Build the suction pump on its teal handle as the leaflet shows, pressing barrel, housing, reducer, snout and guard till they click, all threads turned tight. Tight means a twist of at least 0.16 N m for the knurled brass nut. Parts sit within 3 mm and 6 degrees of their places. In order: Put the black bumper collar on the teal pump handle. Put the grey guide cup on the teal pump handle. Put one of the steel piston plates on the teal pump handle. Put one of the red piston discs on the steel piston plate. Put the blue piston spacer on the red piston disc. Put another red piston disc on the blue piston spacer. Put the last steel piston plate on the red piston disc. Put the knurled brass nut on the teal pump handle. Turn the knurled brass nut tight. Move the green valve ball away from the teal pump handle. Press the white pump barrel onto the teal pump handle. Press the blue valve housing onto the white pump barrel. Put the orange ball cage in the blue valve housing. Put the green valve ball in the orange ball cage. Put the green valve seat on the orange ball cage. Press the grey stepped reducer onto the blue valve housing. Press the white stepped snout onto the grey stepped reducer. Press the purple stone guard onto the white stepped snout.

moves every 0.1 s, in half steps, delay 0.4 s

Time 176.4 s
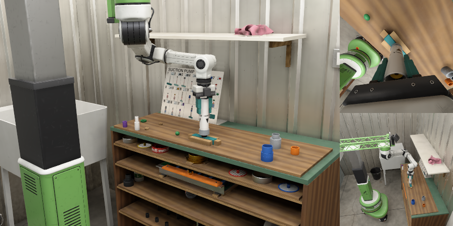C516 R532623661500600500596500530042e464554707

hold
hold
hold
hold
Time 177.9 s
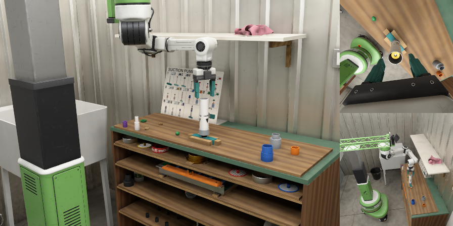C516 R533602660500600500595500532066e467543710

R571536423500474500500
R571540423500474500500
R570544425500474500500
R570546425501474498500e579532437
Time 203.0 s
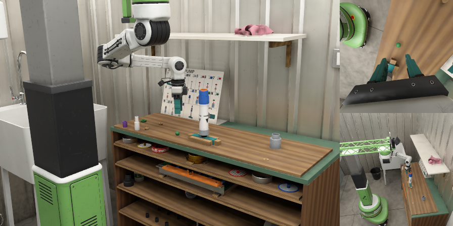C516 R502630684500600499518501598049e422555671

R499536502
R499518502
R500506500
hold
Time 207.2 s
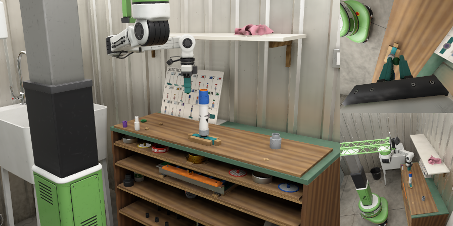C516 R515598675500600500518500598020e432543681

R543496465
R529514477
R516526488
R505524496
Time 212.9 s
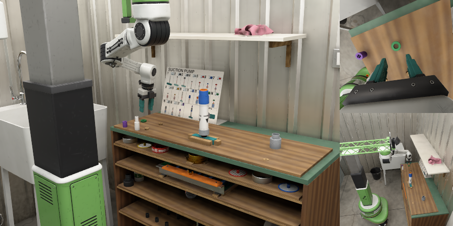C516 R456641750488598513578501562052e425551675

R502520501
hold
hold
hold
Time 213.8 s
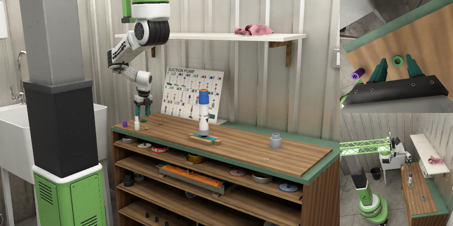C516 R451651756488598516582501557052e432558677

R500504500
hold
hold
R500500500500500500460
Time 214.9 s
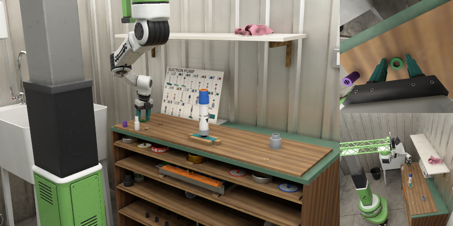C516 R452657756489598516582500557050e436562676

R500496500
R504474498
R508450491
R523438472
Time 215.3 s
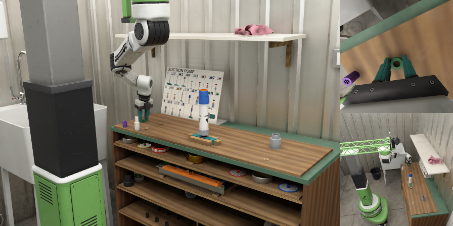C516 R452657756489598516582500557034e435562677

R540440449
R554440434
R558440430e464456491
R562442427
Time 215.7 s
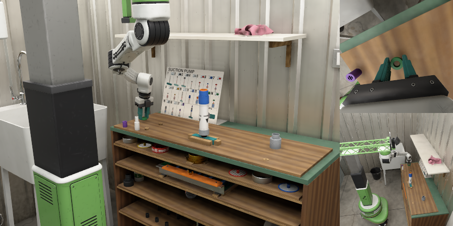C516 R453652755489598517582500557034e432558676

R562442427
R563440426
R560440426
R560440426e498464508
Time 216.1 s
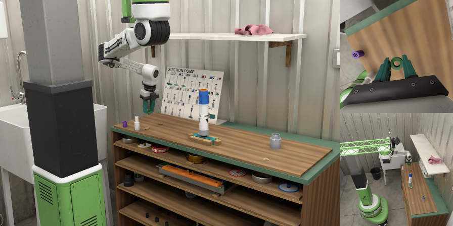C516 R463640743489598517582499557034e422550673

R562440427
R564440428
R564440428
R562440427e516504512
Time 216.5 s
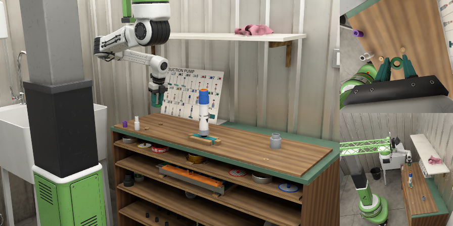C516 R475627728489598517582499557034e418543672

R562440427e522510515
R562442427
R562442427e537498528
R562442427e547502531
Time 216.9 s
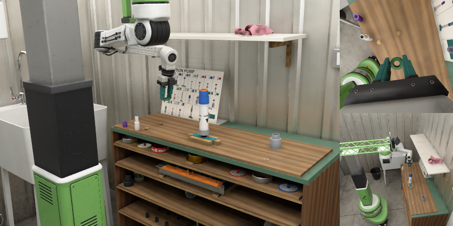C516 R488615713489598517582500557034e420537675

R562444427
R563446426
R564450424e579500538
R564456424e588508536
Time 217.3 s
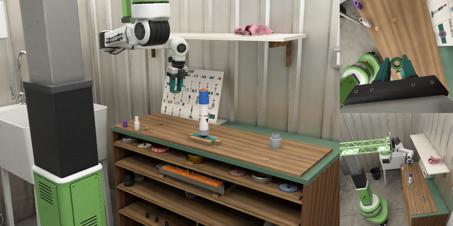C516 R501603698489598517582499557034e426537679

R563462426e593498535
R558472430e592480532
R553482436e586480526
R541496448
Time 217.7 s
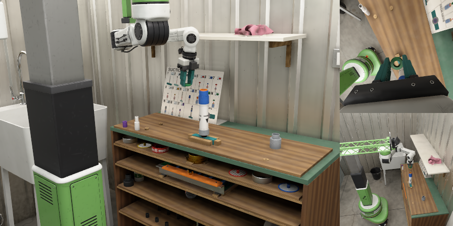C516 R512592684489598517582500557034e439537687

R531508462
R517522478e528502504
R508528491e508498502
R503520499
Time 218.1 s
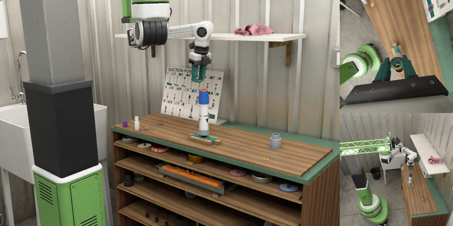C516 R526585668489598517582500557034e458534693

hold
hold
hold
R496504500
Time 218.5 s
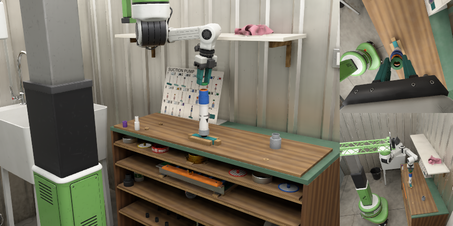C516 R531589663489598516582500557034e466535694

R493510501
R496516500e493498501
R500516500e499490502
R500510500
hold
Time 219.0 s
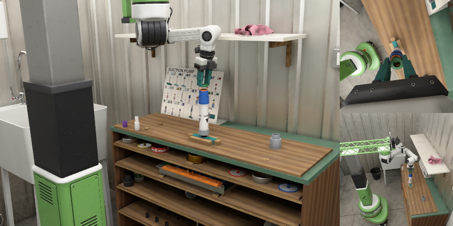C516 R531590663489598516582500557034e466535694

hold
hold
R501500498500502500532
hold
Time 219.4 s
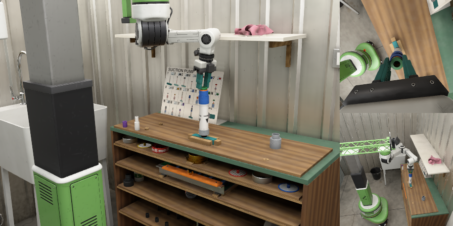C516 R530593663489598516582500557034e465534694

R500500500500500500500
hold
R500498500
hold
hold
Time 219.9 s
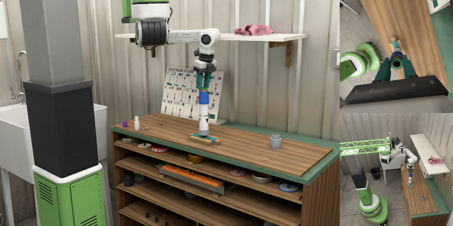C516 R530593663489598516582500557037e465535694

hold
hold
hold
R506486494500498500500
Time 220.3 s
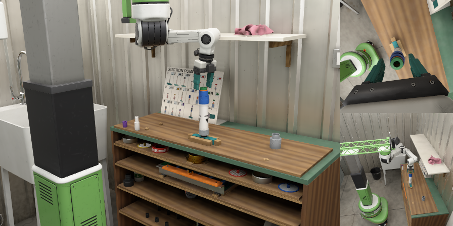C516 R530593663489598516582500557066e465534694

R513474485500496500500e527502501
R531484465498490499500e552492506
R549504447498482499500e586472507
R565520431498478499500e615456504
R572526422498476499500e626482493
R576532419497474498500e621520482
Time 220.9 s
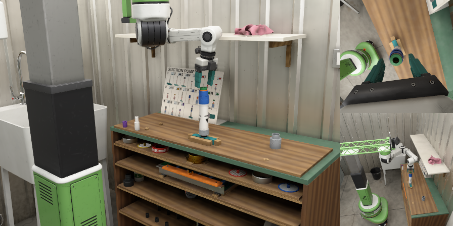C516 R531590661489598516581500558066e467534695

R579534418498474496500
R578538420498474496500
R578538420498476496500
R579542426498478496500e594540452
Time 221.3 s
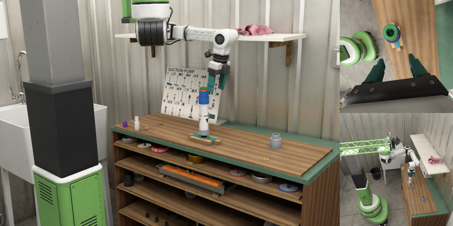C516 R546594646487598513570500571066e489529695

R581546431498480496500e586534450
R580552444497482494500
R582558461495486493500
R586558494496490491500
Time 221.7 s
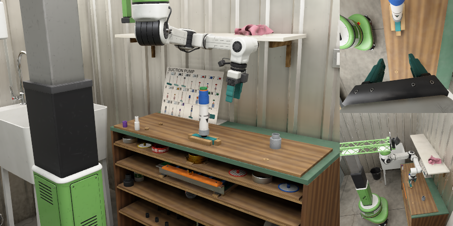C516 R562602630487599509556500583066e512538687

R591556522496492491500
R594552542496492491500
R595548547496494491500
R586548547496496491500
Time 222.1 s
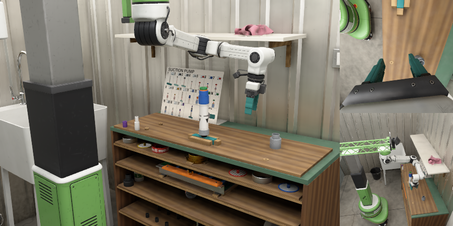C516 R579614619489599505546501589066e528546677

R572550543497500489500
R555552533498502492500
R541550526498504492500
R523546516
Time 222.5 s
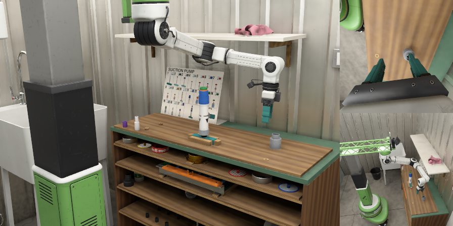C516 R598625627494600502541501591066e533552671

R510536510
R501522503501502498500
hold
hold
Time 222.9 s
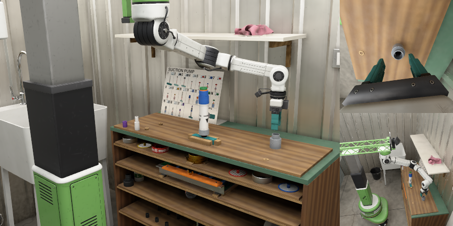C516 R609635633499600500542501591066e536558666

hold
R500510500
R499526502
R498550499
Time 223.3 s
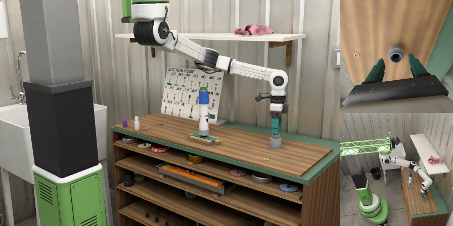C516 R609639633500600500543500590066e536560665

R498568499e503528479
R500564500
R500546500
R500522500
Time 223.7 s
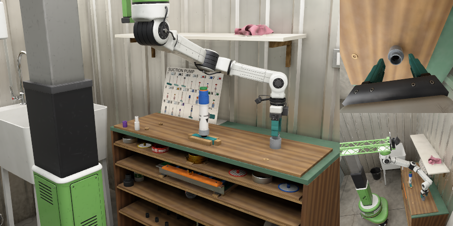C516 R609643634500600500543500590066e536561664

R500508500
hold
hold
R500498500500500500460
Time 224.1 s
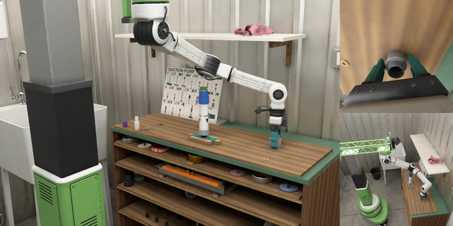C516 R609655634500600500543500590066e536567660

R500498500500500500460
R500500500500500500460
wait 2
R498498499500500500460
R498498499500500500460
R500498500500500500490
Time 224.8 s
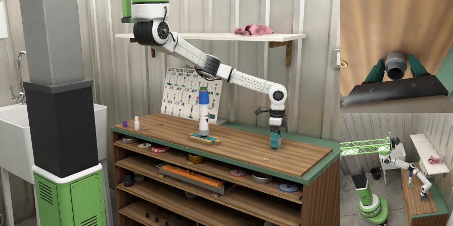C516 R609655634500600500543500590065e536567659

R497488501500500500490
R494470499500500500490
R480452495
R461444492
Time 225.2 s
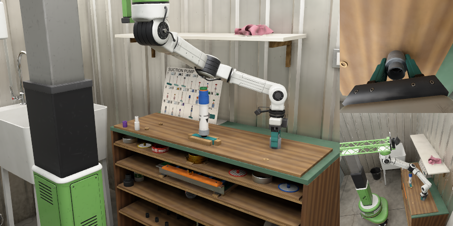C516 R609655633500600500543500590049e536567659

R441438490500498500500e460474551
R427430486e455470555
R421424485499498502500e451468553
R418424486499498502500e449470549
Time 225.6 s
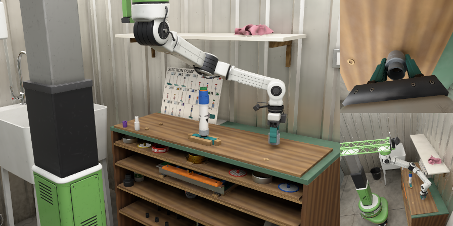C516 R606648633500600500543500590049e534565663

R417424487499496502500e450470543
R416424489e452470539
R419420493499496502500e453466538
R422420495499496502500
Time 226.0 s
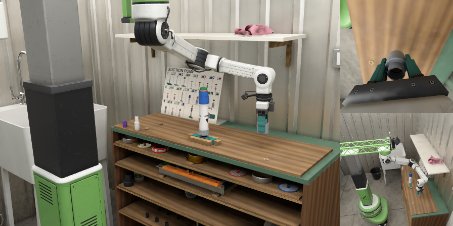C516 R592634630501600500542499591048e525560674

R424418500499496502500
R425414506499494502500
R430412513499494502500
R438410520501492503500e452448528
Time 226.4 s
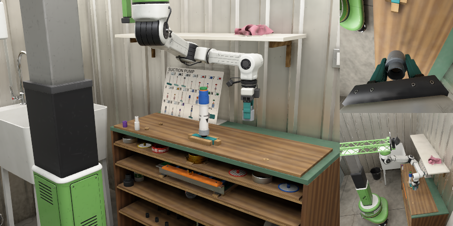C516 R575618628501600500539500592048e514553682

R444408530501492503500e448444526
R450408538499492502500e440444524
R454410548500492500500
R457412556500492500500e429442515
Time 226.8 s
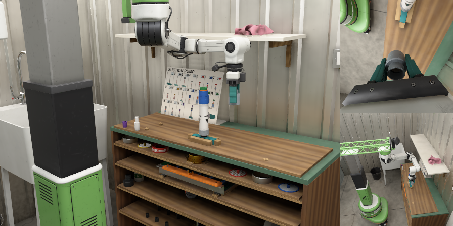C516 R560600630501600500536500593048e503546689

R454420561e420456512
R449430565e416498505
R444450565500496500500e421532497
R444478565500492500500e420536491
